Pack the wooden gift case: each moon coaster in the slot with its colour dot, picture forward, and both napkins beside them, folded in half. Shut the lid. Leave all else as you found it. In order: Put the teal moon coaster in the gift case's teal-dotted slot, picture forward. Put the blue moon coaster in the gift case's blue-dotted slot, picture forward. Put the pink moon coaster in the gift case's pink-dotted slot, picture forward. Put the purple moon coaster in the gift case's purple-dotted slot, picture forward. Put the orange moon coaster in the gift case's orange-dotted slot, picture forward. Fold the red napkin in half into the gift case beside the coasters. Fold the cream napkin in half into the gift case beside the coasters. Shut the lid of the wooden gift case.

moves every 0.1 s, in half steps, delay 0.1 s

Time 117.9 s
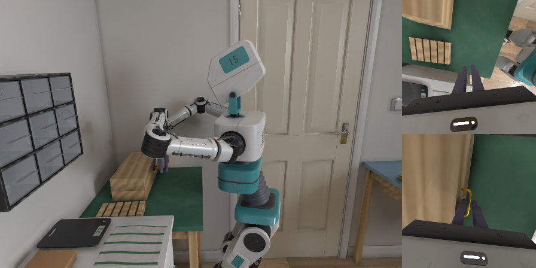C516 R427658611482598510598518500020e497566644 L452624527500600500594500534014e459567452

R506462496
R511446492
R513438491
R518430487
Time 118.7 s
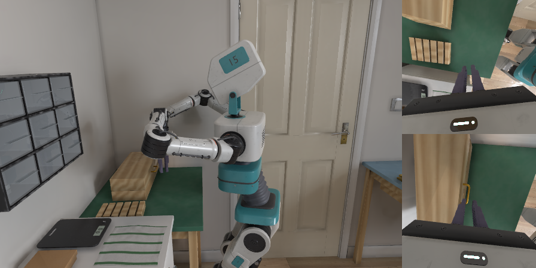C516 R433635607482598510598518500020e503554644 L452624527500600500594500534014e459567452

R512460490e509482496
R505480496
hold
hold
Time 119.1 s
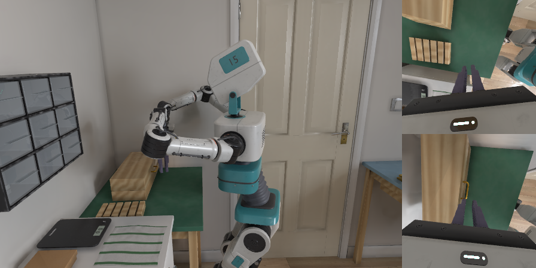C516 R435626605482598511598518500020e506549644 L452624527500600500594500534014e459567452

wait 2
R500500500500500500540 L500500500500498500540
R500500500500500500540 L500500500500498500540
R500500500500500500540 L500500500500500500540
R500500500500500500540 L500500500500502500540
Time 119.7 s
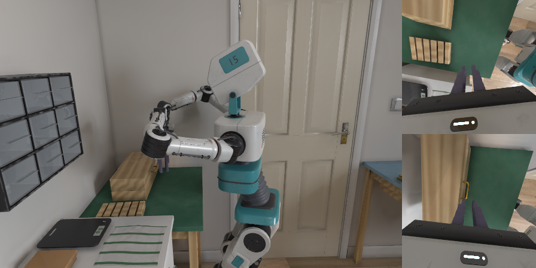C516 R435626605482598510598518500028e506549644 L452624527500600500594500535028e459567452

R500500500500500500521 L500500500500500500520
hold
hold
hold
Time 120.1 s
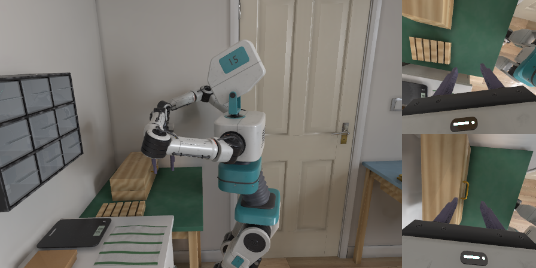C516 R435626605482598511598518500070e506549644 L452624527500600500594500534070e459567452

hold
hold
hold
hold
